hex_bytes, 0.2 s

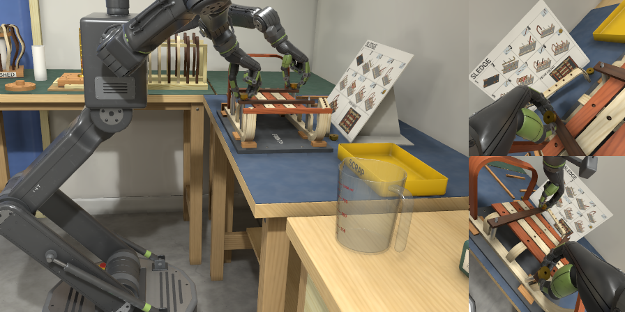R 36 288 1393, 0 100 0, 90 0 44, 20, tips 14 30 124, 24 64 125, 7 64 125, -10 43 56, -22 42 51. L 206 288 1590, -1 100 1, -100 -1 7, 20, tips 16 -29 124, 24 -63 125, 6 -64 125, -11 -43 55, -22 -42 50. Base. Camera 1264, 1 33 95, 100 -4 0

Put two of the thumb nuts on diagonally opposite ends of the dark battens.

8137FF7FF7FC80DC27F3C8008008008008008008008008008008008008008008007F97FF80081D802C0CF38800800800800800800800800800800800800800800800800800800
